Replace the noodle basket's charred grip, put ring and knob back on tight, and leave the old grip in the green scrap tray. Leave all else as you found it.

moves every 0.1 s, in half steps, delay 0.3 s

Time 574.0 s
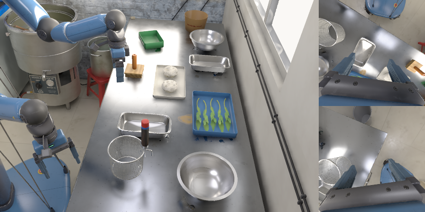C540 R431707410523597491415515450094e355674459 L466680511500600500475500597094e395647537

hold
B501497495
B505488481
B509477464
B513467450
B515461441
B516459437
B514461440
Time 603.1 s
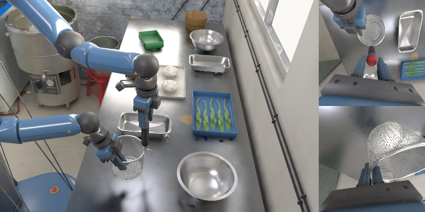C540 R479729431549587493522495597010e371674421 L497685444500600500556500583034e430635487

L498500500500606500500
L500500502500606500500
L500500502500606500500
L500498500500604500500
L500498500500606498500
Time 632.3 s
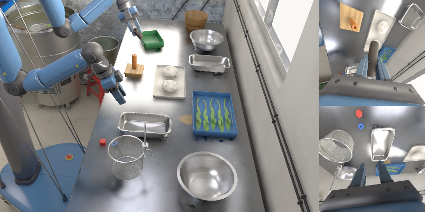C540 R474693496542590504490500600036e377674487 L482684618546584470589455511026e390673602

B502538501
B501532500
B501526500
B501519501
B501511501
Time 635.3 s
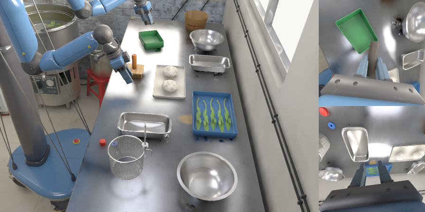C540 R477693521542590505490499600036e380674516 L494709693535593515585476453026e407668642

L509560548528516502500
L508552538526514503500
L505546528522512501500
L505534518516508501500
L503524512510506501500
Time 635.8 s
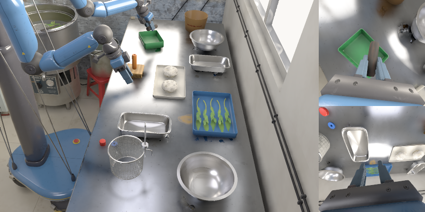C540 R477693521542590505490499600036e380674516 L496725707535587534577494436026e409666644

L502514506506504500500
hold
L500500500
hold
hold
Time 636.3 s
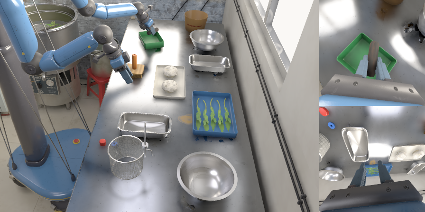C540 R477693521542590505490499600036e380674516 L497732710537584540573500432026e410666644

hold
hold
L498498502
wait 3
L486524503
L476548505
L480558503
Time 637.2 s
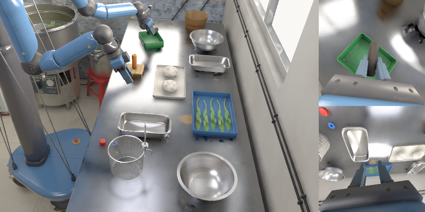C540 R477693521542590505490499600036e380674516 L497732711537584540573500432026e410666645

L492556502
L498544500
L498528498500500500517
L500512498
hold
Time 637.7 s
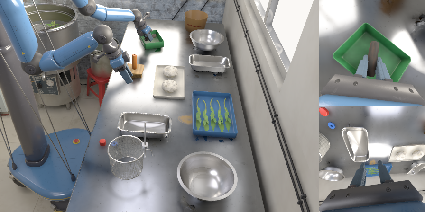C540 R477693521542590505490499600036e380674516 L494746711537584540574500432026e411665646

hold
L498500500
hold
hold
hold
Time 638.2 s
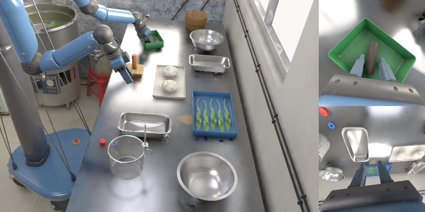C540 R477693521542590505490499600036e380674516 L493747711537584540573500432043e412664647

hold
L498478498
L496452496
L493428490496496498500
L491410484490492499500
L487404473484490497500
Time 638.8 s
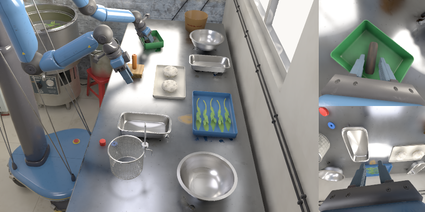C540 R477693521542590505490499600036e380674516 L493740710537584539574499433043e409666645

L482408461480488495500
L475420445478488495500
L470432431476488495500
L466444420476486495500
L465456412478486495500
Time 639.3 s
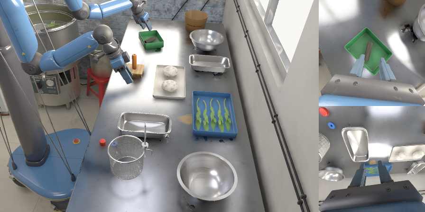C540 R477693521542590505490499600036e380674516 L488716699537589528580485442043e401670639

L471462405478488495500
L479462405478488495500
L489460402478486495500
L497458404476486495500
L507458407478488495500
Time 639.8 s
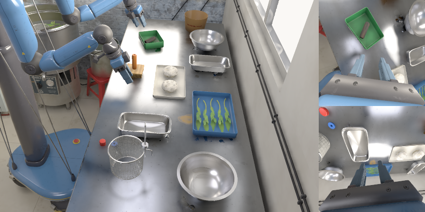C540 R477693521542590505490499600036e380674516 L480703675539591514585471457043e390673631

L513460415480490495500
L516466427482490497500
L517470441484492497500
L516476457490496497500
L512484469
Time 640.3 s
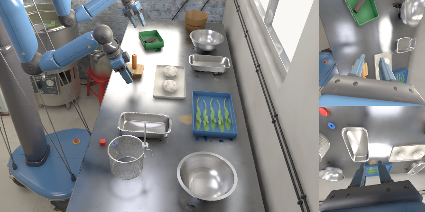C540 R477693521542590505490499600036e380674516 L482694653541591503588461472043e389674627

L507490484498500500500
L502496494
hold
hold
hold
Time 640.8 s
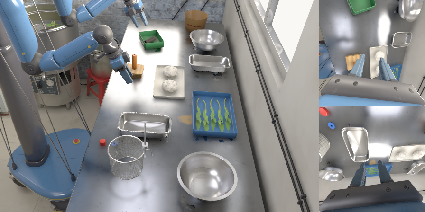C540 R477693521542590505490499600036e380674516 L484690646543591500588459475043e391673627

B500498500
B500493500
B499485500
B498477500
B498469500
B498463500
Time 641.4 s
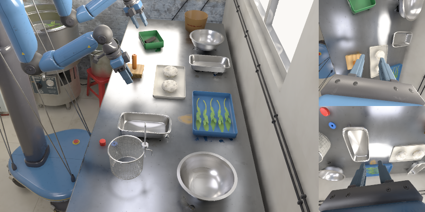C540 R477693519542591504490500600036e380674513 L484690644542591499588459475043e391673624

B497457499
B497453499
B497449500
B497446500
B497444499
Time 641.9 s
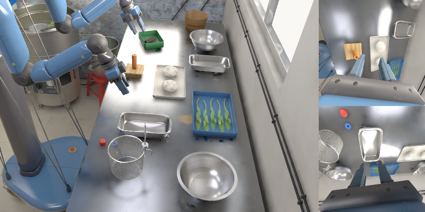C540 R474693497542590505490499600036e377674491 L482690621542591499588459475043e388673603

B497444499
L500498498 B496445500
B496446500
B497449499
B497453499
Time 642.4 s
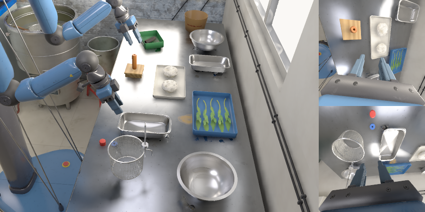C540 R471693465542590505490499600036e373674460 L478690590542591499588459475043e385673572

B497458500
B498463500
B498469500
B499476500
B499483500
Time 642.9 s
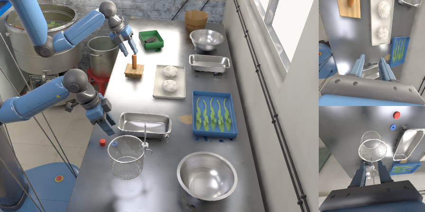C540 R467693440542590505491499600036e370674435 L475689564543591499588459475043e382673546

B500491500
hold
hold
hold
hold
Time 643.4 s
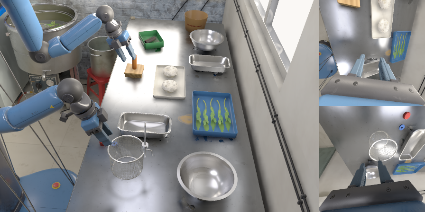C540 R466693432542590505491499600036e369674427 L474689556543591499588459475043e381673538

hold
hold
R500520498502510498500 L500502506498490498500
R500542502502520496500 L501506518494480498500
R502556504502524494500 L500510526490474499500
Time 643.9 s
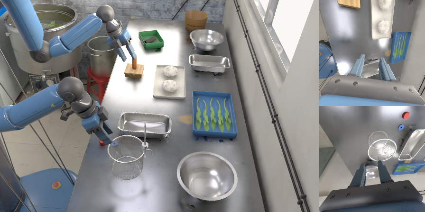C540 R467693432542590505491499600036e369674427 L474690557542591499588459475043e381673539

R504560502502526492500 L500510530488468497500
R506556498502526492500 L500512530488466497500
R510546495502522494500 L500510530490466497500
R512534497502516496500 L500510528490466497500
R510524497502510496500 L502512528488466497500
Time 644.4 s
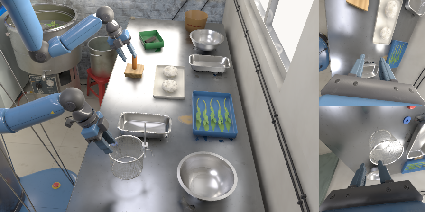C540 R468708433547588496513497599036e362675427 L474692564544590502590456502043e380674539

R506512498 L500512530488466497500
R502504500500502500500 L500510530490466497508
L498512530490466497500
L500510528488466497500
L500510528488466497500
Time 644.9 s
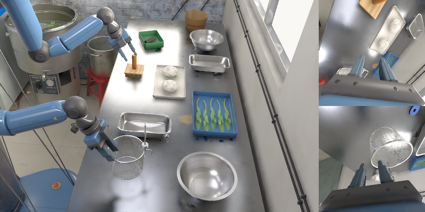C540 R470714432549587493522496598036e362675427 L474696572546589507582455536043e379674540

L500510530490468497500
L500512530490468497500
L500512530488466497500
L500510530488466497500
L498510528490466497500
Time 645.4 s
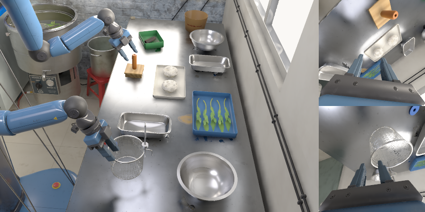C540 R470714432549587493522496598036e362675427 L474699580545588512564458565051e380673541

L498512528490466497500
L500512528488466497500
L500510528488466497500
L498512528490466497500
L498512530490466497500
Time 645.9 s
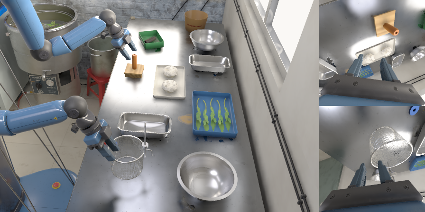C540 R470714432549587493522496598036e362675427 L474702588544588517537466586051e381673542

L498512530488468497500
L500510528488468497500
L500510528488466499500
L498510528488466499500
L498512528490466497500
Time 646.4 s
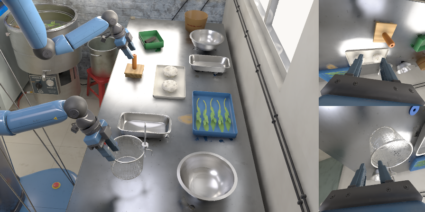C540 R470714432549587493522496598036e362675427 L474706597540589520503477597051e384672545

L498512528490466497500
L498510530488466497500
L498512528488466497500
L500512528490468497500
L500510528490468497500
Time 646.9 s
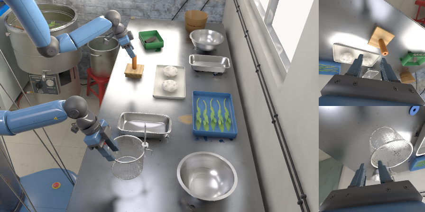C540 R470714432549587493522496598036e362675427 L473709605535591522470488595051e387671548

L497510524490470497500
L499508520492474498500
L499506518492478498500
L497508518494486498500
L499508516498492498500
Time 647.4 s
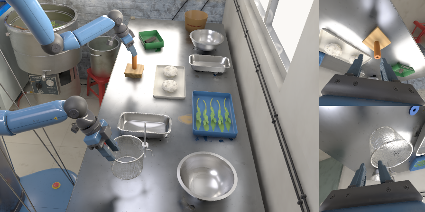C540 R470714432549587493522496598036e362675427 L473712612531592523446497584051e391670552

L501502510
L500500504
hold
hold
hold
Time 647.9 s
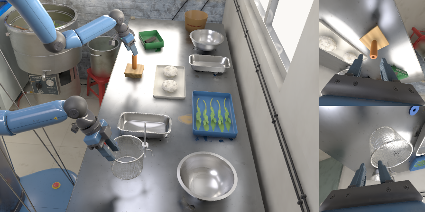C540 R470714432549587493522496598036e362675427 L473714615531592523440500580051e392669554

hold
hold
R500500502
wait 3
L498526506
L499554514
L507564516
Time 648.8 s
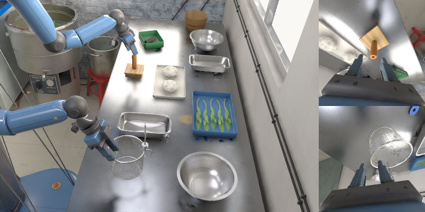C540 R470714432549587493522496598036e362675427 L473714615531592523440500580051e392669554

L515560515500500502500
L515546511
L510528507
R500500500 L504512502
L500502500
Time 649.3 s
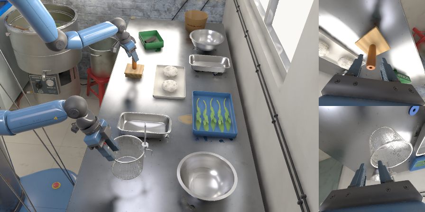C540 R470714432549587493522496598036e362675427 L475728619530593523440499580051e395667556

hold
L498500500498498500460
L498500500498498500460
L500498500500500500460
hold
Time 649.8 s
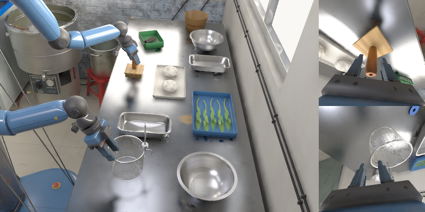C540 R470714432549587493522496598036e363675427 L476731619530593523440500580051e396667557

L500500500500500500460
L500500500500500500471
hold
hold
hold
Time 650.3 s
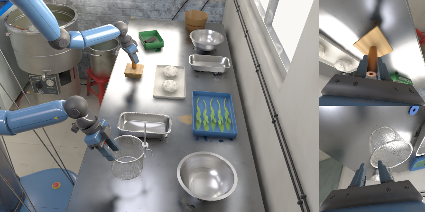C540 R470714432549587493522496598036e363675427 L476731619530593523439500580026e396667557

hold
hold
hold
L500500502
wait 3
R514522499 L500486500
R528548496 L500470500
R534558496 L502448498
R534556496 L502430496
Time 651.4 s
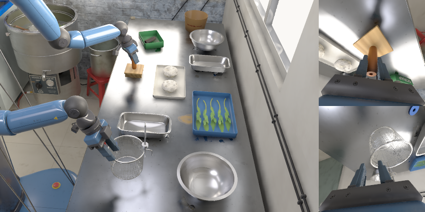C540 R471716432549587493522496598036e364674427 L476729619530593523440500580026e396667557

R526542496498500498500 L503412486
R514526497498500498464 L504402470500502500500
R504510498500500500500 L507410448500508500500
L512422427500514500500
R500500500 L515442409500522500500
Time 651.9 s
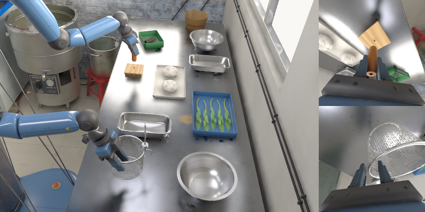C540 R479729431549587492522497598036e370674428 L477709616530593523440500580026e395667556

L518458399500528500500
L518468395498530500500
L518474391498530502500
L518476391500530502500
L518474391500530500500
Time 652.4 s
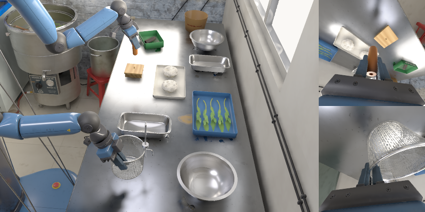C540 R479729431550587493522496597010e371674428 L480694594534592517455499589026e394669548

L518474391498530500500
L518476391498530500500
L518476393498530500500
L518474393498530500500
L516474391500530500500
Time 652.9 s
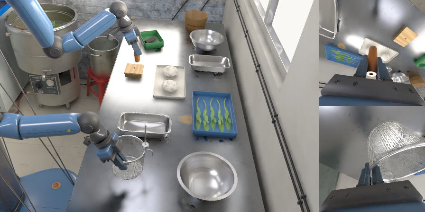C540 R479729431550587493522495597010e370674428 L485687564537593507482499598026e395670541

L516474393500530500500
L516474393498530500500
L516474393498530500500
L516474393500530500500
L516474393500530500500
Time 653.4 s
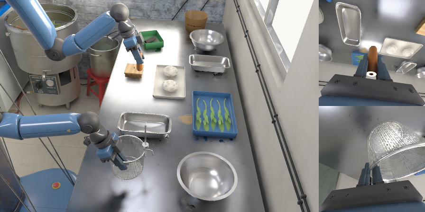C540 R479729431550587493522495597010e370674428 L489680534537593497511499599026e401668534

L516474393498530500500
L516474395498530500500
L514472393498530500500
L514474393500528500500
L514478393500528500500
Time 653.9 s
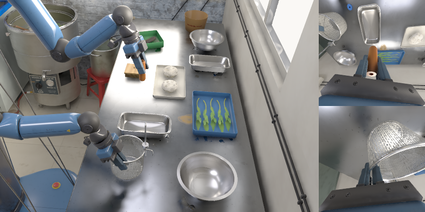C540 R479729431550587493522495597010e370674428 L494673504534593486539500592026e410663525

L516484393498528500500
L516488393498524500500
L514492399500516500500
L513496411500508498500
L510498423
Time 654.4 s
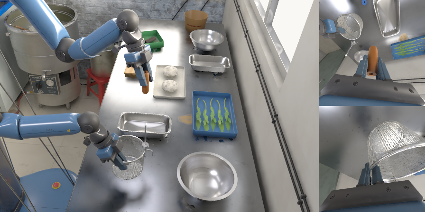C540 R479729431550587493522495597010e370674428 L498667471528593477564500577026e419654512

L509500441498500500500
L508500457
L505500476
L501500490
hold
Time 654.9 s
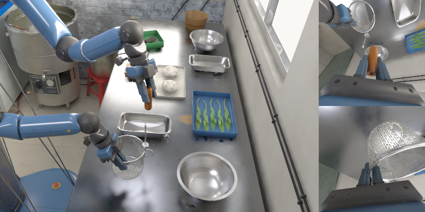C540 R479729431550587493522495597010e370674428 L501667451527593475566500575026e423647502

hold
hold
hold
L500498500
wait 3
L495504488502500502500
L493508476
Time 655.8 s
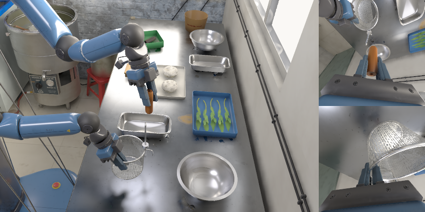C540 R479729431550587493522495597010e370674428 L501667450528593475566500575026e423647501

L490512471502500502500
L488516469502500502500
L493518478502500502500
L498520492
L500520498
L498520500
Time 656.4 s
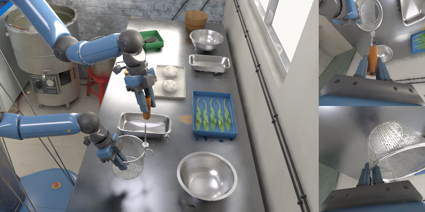C540 R479729431550587493522495597010e370674428 L499671443525594477566500575026e422645497

hold
L500502500
hold
hold
L500524502
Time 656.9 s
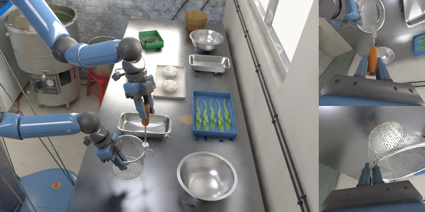C540 R479729431550587493522495597010e370674428 L498674442525594477566500575026e421646498

L500552502
L500570500
L500578500
L500576500
L498566500
L500546500
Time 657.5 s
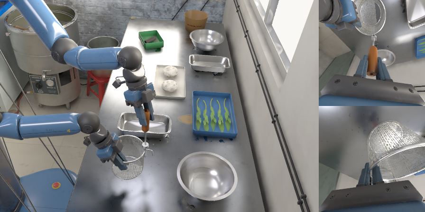C540 R479729431550587493522495597010e370674428 L499689442525594477566500575026e419649500

L500530500
L498514502
L498504502
hold
L500502500
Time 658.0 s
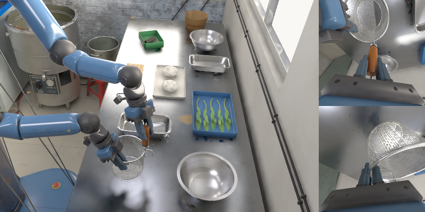C540 R479729431550587493522495597010e370674428 L498700442525594477566500575026e417651501

L500502500500500500518
hold
hold
hold
hold
hold
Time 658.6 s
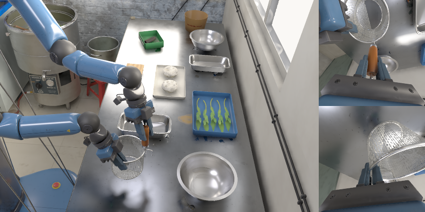C540 R479729431550587493522495597010e370674428 L498701443525594477566500575040e417651501

L496498504
L479492519
L460488536
L445490551500496500500
L434496564500492498500
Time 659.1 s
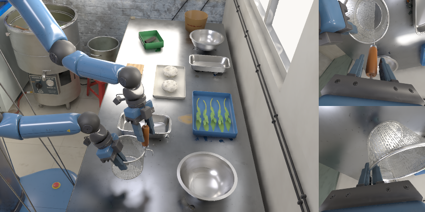C540 R479729431550587493522495598010e370674428 L495700445526594477566500575044e415653502

L430510568500488498500
L432526568498482498500
L438538568498478496500
L442546566498478496500
L447558557498480496500
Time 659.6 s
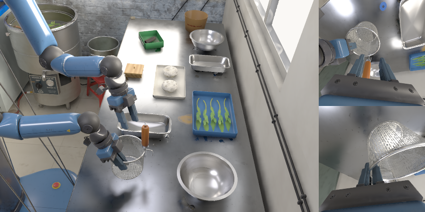C540 R479729431550587493522495597010e370674428 L477702463530593479557500582044e397667515

L457572549498480496500
L470580534498480496500
L481582521498480496500
L489574511498486496500
L494562506500492498500
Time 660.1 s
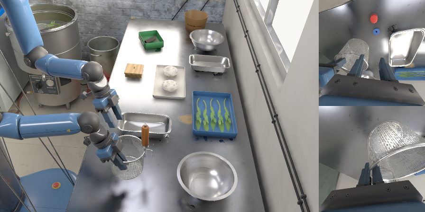C540 R479729431550587493522496597010e370674428 L466719476537591483541500591044e377674528

L498548502
L500532500
L500518500
hold
hold
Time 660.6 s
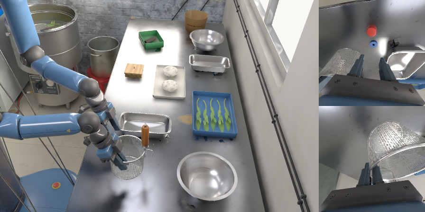C540 R479729431550587493522495597010e370674428 L464735477540591486535500594044e374674530

hold
L500500500
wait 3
L500522500
L500544500498500500500
L500548500
L500544500
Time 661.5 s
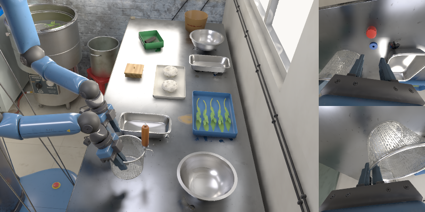C540 R479729431550587493522495597010e370674428 L464737477540591486535500594044e375674529

L502534500
L502522500
L500510500
hold
hold
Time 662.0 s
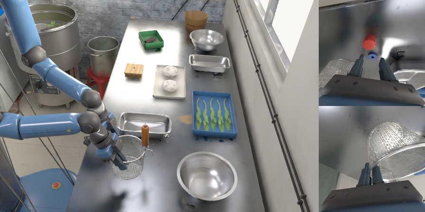C540 R479729431550587493522495597010e370674428 L465748477540591485535501594044e377674528

L500500500500500500460
L500500500500500500460
L500500500500500500460
hold
L500500500500500500460
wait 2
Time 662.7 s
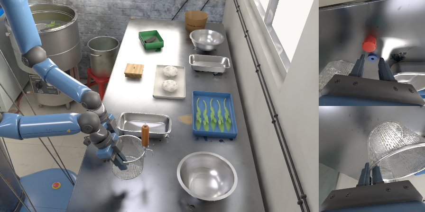C540 R479729431550587493522495597010e370674428 L464749477540591485535501594026e377674528

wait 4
L500468500
L500434500
L502410498500504500500
L506398496500508500500
L513394489500512500500
